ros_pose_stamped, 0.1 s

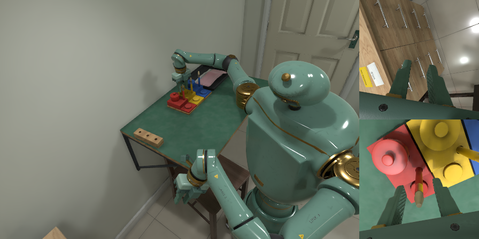R 221 -668 1082, 1 0 -100, -96 -27 0, 42. L 516 7 1068, 50 -6 -86, -86 11 -50, 25. Base. Camera 590 390 1782, -22 -73 -65, -92 38 -12
right_pose: {position: {x: 0.2210, y: -0.6685, z: 1.0818}, orientation: {x: -0.796, y: 0.605, z: -0.003, w: 0.000}}
right_gripper: {position: 0.0420}
left_pose: {position: {x: 0.5157, y: 0.0065, z: 1.0685}, orientation: {x: -0.638, y: 0.724, z: -0.195, w: 0.172}}
left_gripper: {position: 0.0255}
base: {forward: 0.0000, left: 0.0000, turn_left: 0.000}

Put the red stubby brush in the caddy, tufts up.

right_pose: {position: {x: 0.2215, y: -0.6688, z: 1.1053}, orientation: {x: -0.796, y: 0.605, z: -0.003, w: 0.000}}
left_pose: {position: {x: 0.5157, y: 0.0064, z: 1.0685}, orientation: {x: -0.638, y: 0.725, z: -0.195, w: 0.172}}
base: {forward: 0.0001, left: 0.0000, turn_left: 0.000}
